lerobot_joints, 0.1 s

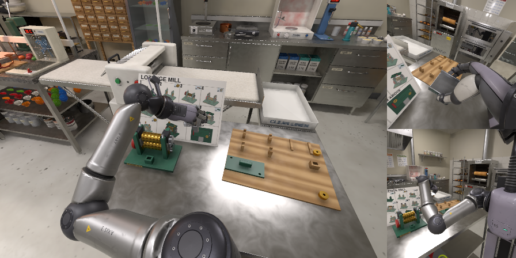R joints 69 4 -121 115 67 -81 74, 166 -538 256, -13 -56 -82, -99 4 13, 52, tips 13 7 104, 20 71 105, 5 72 106, -8 36 47. Torso joints 720. Base. Head -78 40. Camera 68 -86 602, 16 -75 -64, -98 -21 0
{"j1.pos": 68.9, "j2.pos": 3.6, "j3.pos": -121.5, "j4.pos": 114.7, "j5.pos": 66.9, "j6.pos": -81.5, "j7.pos": 73.9, "grip.pos": 64, "thumb_x.pos": 12.7, "thumb_y.pos": 7.3, "thumb_z.pos": 104.5, "index_x.pos": 20.1, "index_y.pos": 71.2, "index_z.pos": 105.1, "middle_x.pos": 5.3, "middle_y.pos": 71.5, "middle_z.pos": 105.6, "ring_x.pos": -8.4, "ring_y.pos": 36.2, "ring_z.pos": 46.9, "t1.pos": 719.9, "forward.pos": 0.0, "left.pos": 0.0, "turn_left.pos": 0.0, "pan.pos": -77.9, "tilt.pos": 40.0}

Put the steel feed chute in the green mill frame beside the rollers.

{"j1.pos": 67.2, "j2.pos": -1.2, "j3.pos": -125.4, "j4.pos": 106.2, "j5.pos": 63.3, "j6.pos": -88.6, "j7.pos": 84.9, "grip.pos": 46, "thumb_x.pos": 13.7, "thumb_y.pos": 15.4, "thumb_z.pos": 104.5, "index_x.pos": 20.1, "index_y.pos": 66.4, "index_z.pos": 105.0, "middle_x.pos": 5.2, "middle_y.pos": 67.7, "middle_z.pos": 105.3, "ring_x.pos": -8.4, "ring_y.pos": 36.1, "ring_z.pos": 47.5, "t1.pos": 719.8, "forward.pos": -0.2, "left.pos": 0.0, "turn_left.pos": 0.0, "pan.pos": -77.9, "tilt.pos": 40.0}
